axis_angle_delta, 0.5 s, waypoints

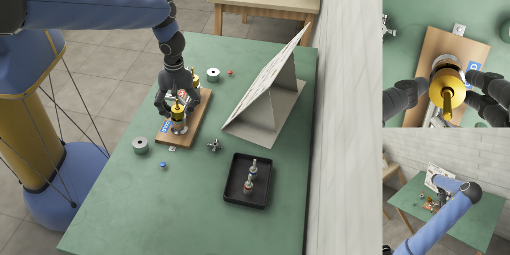R 743 -174 114, 0 0 -100, -99 -14 0, 46, tips 0 -35 176, 15 34 178, -15 34 178. Base. Camera 977 -978 894, -16 68 -72, 98 20 -3

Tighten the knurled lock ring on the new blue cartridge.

position: -0.1 0.2 0.1; rotation: 0.00 0.00 1.00 56.7; gripper: 4.6; thumb: 0.0 0.0 0.0; index: 0.0 0.0 0.0; middle: 0.0 -0.1 0.0
base: 0.0 0.0 0.0
